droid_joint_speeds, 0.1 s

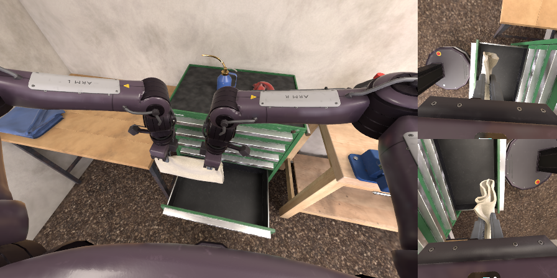R joints 96 14 -103 101 -70 3 91, 422 31 987, 2 13 -99, -100 9 -1, 10. L joints 108 40 -119 112 -74 3 64, 436 198 986, 1 10 -100, 100 -9 0, 8. Torso joints 805. Base. Head 6 52. Camera 132 9 1509, 61 6 -79, 10 -100 0

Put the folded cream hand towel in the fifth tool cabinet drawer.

[0.09, 0.02, 0.03, 0.04, -0.03, 0.08, 0.03, 0.95, 0.12, -0.01, -0.02, 0.03, -0.02, 0.10, 0.02, 0.95, -0.073, 0.000, 0.000, 0.00, 0.00, 0.00]
